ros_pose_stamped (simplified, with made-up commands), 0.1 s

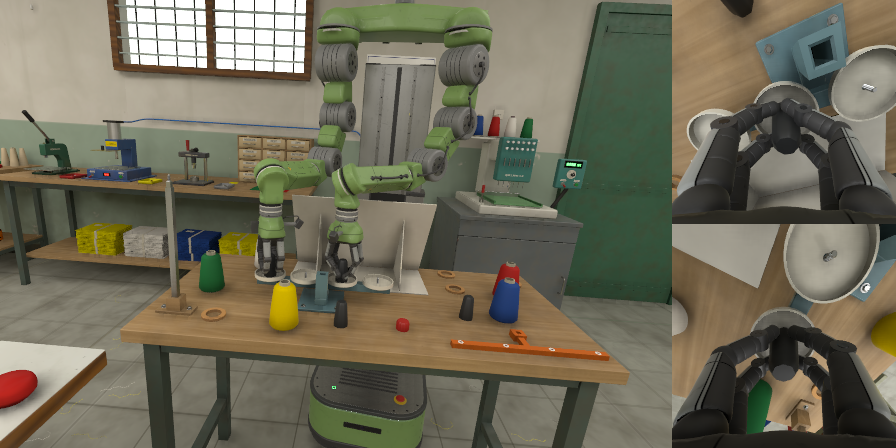R 428 -284 76, 0 0 -100, 82 57 0, 8, tips 19 -12 146, 18 12 146, -18 12 146, -18 -12 146. L 398 -83 78, -1 0 -100, -25 -97 0, 0, tips 23 4 143, 18 -13 146, -18 -4 143, -18 8 144. Base. Camera 1307 55 452, -95 -17 -25, -19 98 6
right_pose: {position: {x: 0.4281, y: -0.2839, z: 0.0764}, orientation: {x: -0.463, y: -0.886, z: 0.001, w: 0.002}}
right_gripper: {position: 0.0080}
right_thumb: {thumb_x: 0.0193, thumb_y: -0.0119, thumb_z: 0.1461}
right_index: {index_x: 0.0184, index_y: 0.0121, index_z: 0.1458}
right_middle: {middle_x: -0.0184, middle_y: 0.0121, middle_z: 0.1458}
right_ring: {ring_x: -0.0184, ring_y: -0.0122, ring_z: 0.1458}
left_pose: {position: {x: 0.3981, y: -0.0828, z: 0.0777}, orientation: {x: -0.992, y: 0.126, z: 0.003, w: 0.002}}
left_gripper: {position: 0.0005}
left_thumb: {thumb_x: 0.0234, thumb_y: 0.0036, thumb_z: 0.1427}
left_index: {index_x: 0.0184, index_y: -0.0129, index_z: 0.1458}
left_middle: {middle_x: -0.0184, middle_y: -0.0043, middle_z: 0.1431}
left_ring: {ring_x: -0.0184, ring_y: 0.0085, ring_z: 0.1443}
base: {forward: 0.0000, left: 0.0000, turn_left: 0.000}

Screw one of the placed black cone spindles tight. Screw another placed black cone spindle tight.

right_pose: {position: {x: 0.4278, y: -0.2836, z: 0.0765}, orientation: {x: -0.464, y: -0.886, z: 0.001, w: 0.002}}
right_gripper: {position: 0.0106}
right_thumb: {thumb_x: 0.0193, thumb_y: -0.0139, thumb_z: 0.1461}
right_index: {index_x: 0.0184, index_y: 0.0141, index_z: 0.1458}
right_middle: {middle_x: -0.0184, middle_y: 0.0131, middle_z: 0.1458}
right_ring: {ring_x: -0.0184, ring_y: -0.0142, ring_z: 0.1458}
left_pose: {position: {x: 0.3974, y: -0.0833, z: 0.0779}, orientation: {x: -0.992, y: 0.127, z: 0.002, w: 0.001}}
left_gripper: {position: 0.0280}
left_thumb: {thumb_x: 0.0194, thumb_y: 0.0236, thumb_z: 0.1467}
left_index: {index_x: 0.0184, index_y: -0.0239, index_z: 0.1468}
left_middle: {middle_x: -0.0184, middle_y: -0.0233, middle_z: 0.1471}
left_ring: {ring_x: -0.0184, ring_y: 0.0235, ring_z: 0.1473}
